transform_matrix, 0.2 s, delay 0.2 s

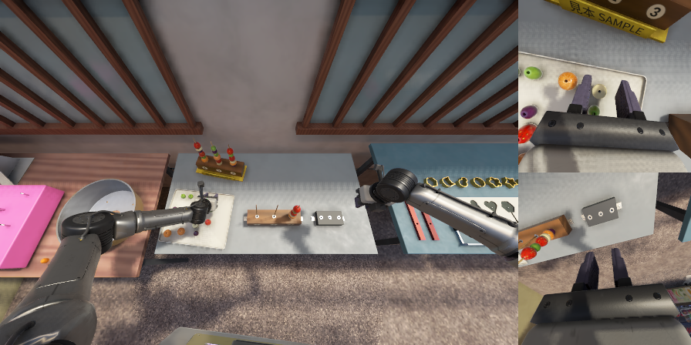R 436 -354 318, 0 0 -100, 0 -100 0, 24. L 467 277 82, 63 1 -78, 1 -100 0, 40. Base. Head 6 64. Camera 221 6 941, 43 4 -90, 10 -99 0
right matrix: 1.000 0.000 0.001 0.436 0.000 -1.000 0.000 -0.354 0.001 0.000 -1.000 0.318; gripper: 0.024
left matrix: 0.779 0.014 0.627 0.467 0.012 -1.000 0.007 0.277 0.627 0.002 -0.779 0.082; gripper: 0.040
base: 0.000 0.000 0.000
head: 0.101 1.122

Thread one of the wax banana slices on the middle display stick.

right matrix: 1.000 0.001 0.002 0.436 0.001 -1.000 0.001 -0.355 0.002 -0.001 -1.000 0.318
left matrix: 0.779 0.014 0.627 0.469 0.012 -1.000 0.008 0.280 0.627 0.001 -0.779 0.071
head: 0.102 1.122
